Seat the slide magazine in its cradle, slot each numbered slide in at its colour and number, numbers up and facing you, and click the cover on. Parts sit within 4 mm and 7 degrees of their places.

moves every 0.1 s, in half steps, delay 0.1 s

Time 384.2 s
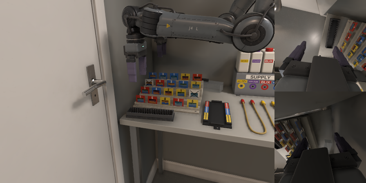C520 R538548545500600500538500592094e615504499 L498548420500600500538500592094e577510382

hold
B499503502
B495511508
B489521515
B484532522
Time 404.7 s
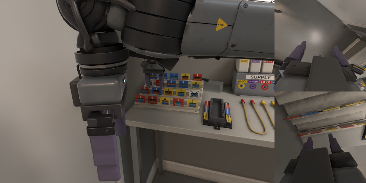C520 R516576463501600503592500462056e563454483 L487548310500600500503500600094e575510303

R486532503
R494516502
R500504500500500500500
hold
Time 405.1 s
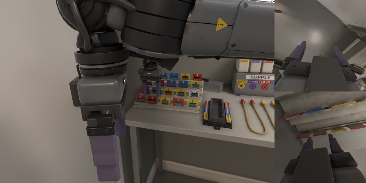C520 R513584463500600500592500462056e560459479 L487548310500600500503500600094e575510303

hold
R500500500
R500502500
R500514500
R500526500
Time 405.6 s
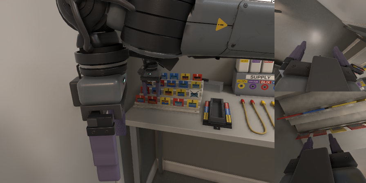C520 R513584463500600500592500462056e560459479 L487548310500600500503500600094e575510303

R499530498
R497528499
R500518500
hold
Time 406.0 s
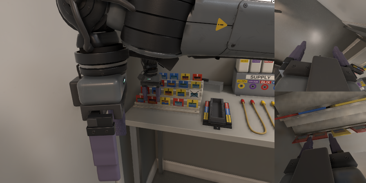C520 R513591463500600500592500462056e559463475 L487548310500600500503500600094e575510303

hold
R500500500500500500491
hold
hold
hold
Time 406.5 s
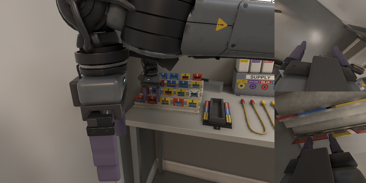C520 R513591463500600500592500462056e559463475 L487548310500600500503500600094e575510303

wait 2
R499498498
R500488500
R500474500
R503450501
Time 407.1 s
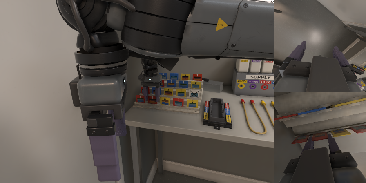C520 R513590463500600500592500462049e559463476 L487548310500600500503500600094e575510303

R513430500
R535428498
R564438494
R586462492
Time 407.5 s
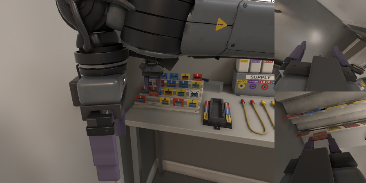C520 R517576462500600500592501462049e564454484 L487548310500600500503500600094e575510303

R599484492
R603494491
R603496491e558486530
R601498491
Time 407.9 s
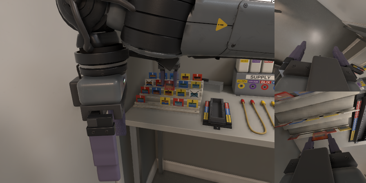C520 R537571461500600500592500462049e579449494 L487548310500600500503500600094e575510303

R600496489
R603496491
R601496491
R600498489
